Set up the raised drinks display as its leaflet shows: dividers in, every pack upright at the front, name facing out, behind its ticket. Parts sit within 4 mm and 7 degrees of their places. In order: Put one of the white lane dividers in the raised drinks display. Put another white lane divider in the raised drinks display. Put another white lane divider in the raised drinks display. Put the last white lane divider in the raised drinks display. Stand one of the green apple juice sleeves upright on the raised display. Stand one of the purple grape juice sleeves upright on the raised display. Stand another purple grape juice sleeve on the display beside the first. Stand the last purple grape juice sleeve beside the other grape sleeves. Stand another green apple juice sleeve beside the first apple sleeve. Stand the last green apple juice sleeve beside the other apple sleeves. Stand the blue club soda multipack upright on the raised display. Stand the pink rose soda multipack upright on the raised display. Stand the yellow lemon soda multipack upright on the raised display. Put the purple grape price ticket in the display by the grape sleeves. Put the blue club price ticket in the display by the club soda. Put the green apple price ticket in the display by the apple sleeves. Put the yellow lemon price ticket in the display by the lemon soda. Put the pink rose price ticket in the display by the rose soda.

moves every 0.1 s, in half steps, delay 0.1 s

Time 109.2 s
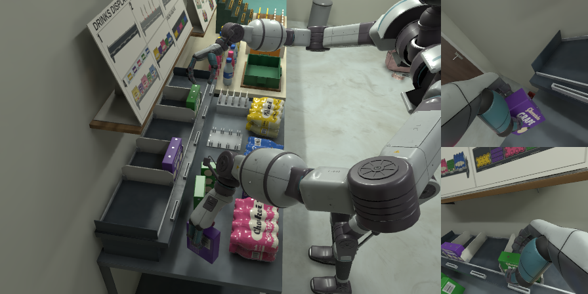C542 R487697575495574432401502511050t521523653i530594654m506593654e625675642 L497735403500600500562500578032t522467653i530416654m506415654e585623352

L501494509503538500500
L503496508502538499500
L500496507500538500500e525490480
L500498507500540500500
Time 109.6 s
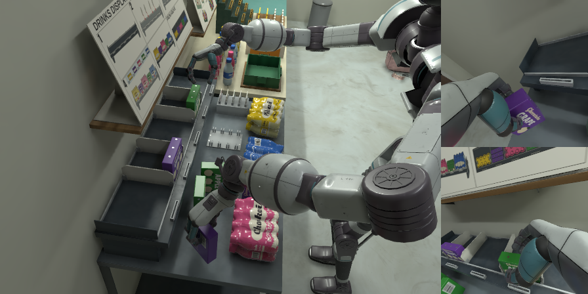C542 R487696575495574432401502511050t521523653i530594654m506593654e625675642 L497734405500600500582499557032t522467653i530416654m506415654e590623348

L501496509502540499500e533512477
L501494509503538500500
L502496506501538502500
L500496507501540502500
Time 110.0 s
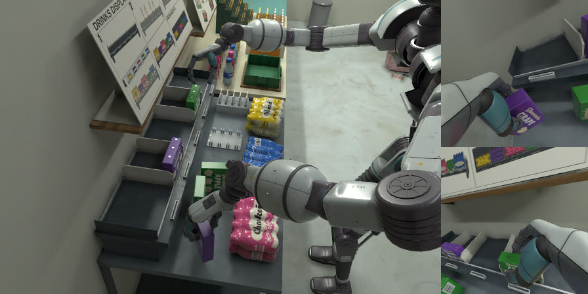C542 R487696575495574433401502511050t521523653i530594654m506593654e625675642 L497734407501600500595499531032t522467653i530416654m506415654e596624344

L500496507502540499500
L500496507502538499500
L500496507500536500500
L501502504501532502500
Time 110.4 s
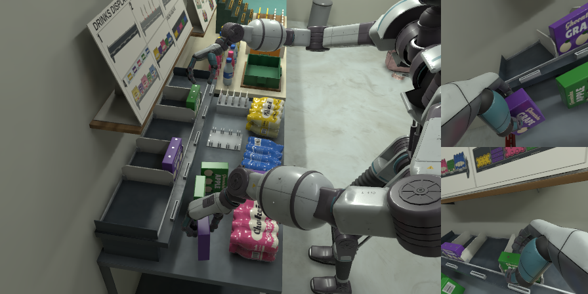C542 R487696575495574432401502511050t521523653i530594654m506593654e625675642 L497733409501600500600499503032t522467653i530416654m506415654e600623342

L500510503503526500500
L501524502502516499500e500512500
L501532502
L502524499
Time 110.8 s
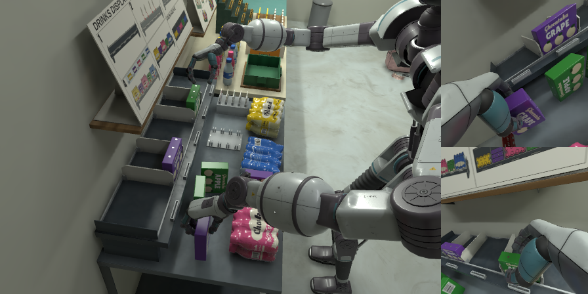C542 R487696575495574433401502511050t521523653i530594654m506593654e625675642 L497737409501600500599499487032t522467653i530416654m506415654e599625342

Lt502466488m501515495
hold
hold
hold
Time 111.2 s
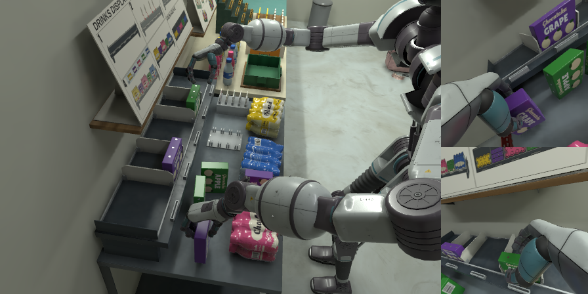C542 R487696575495574433401502511050t521523653i530594654m506593654e625675642 L497739409501600500599499487032t522467653i530416654m506415655e599626342

hold
L500512503501502502500
L499526506
L500530503500500503500
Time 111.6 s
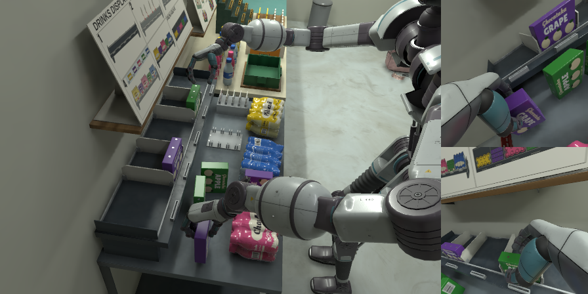C542 R487696575495574433401502511050t521523653i530594654m506593654e625675642 L497741410500600501599500486032t522467653i530416654m506415655e598627343

L498522501
L502512499
hold
hold
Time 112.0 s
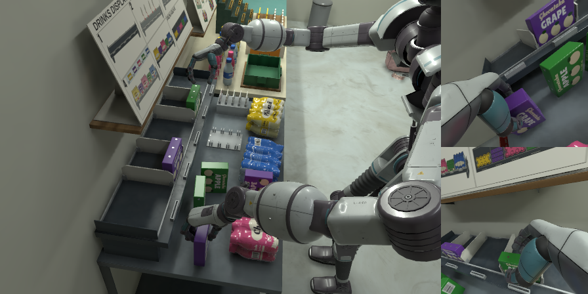C542 R487696575495574433401502511050t521523653i530594654m506593654e625675642 L497746410499600501599501486032t522467653i530416654m506415655e598629343

hold
L500502500t502474492i499517495m500511496
Lt500491498i500506499m500504499
Lt500501500i500499500m500499500
hold
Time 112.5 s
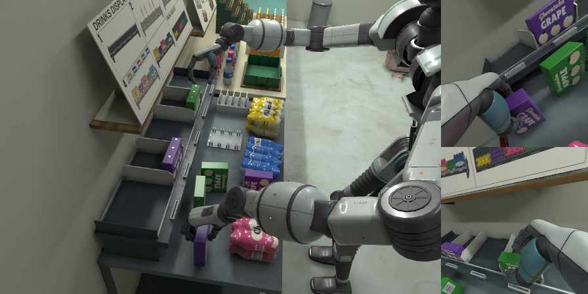C542 R487696575495574432401502511050t521523653i530594654m506593654e625675642 L497746410499600501599501486033t522468653i530415654m506415655e597629343

Li500499500m500499500
Lt500501500
Lt500503500i500498500m500498500
Lt500508500i500493500m500494500
Lt500510500i500489500m500490499
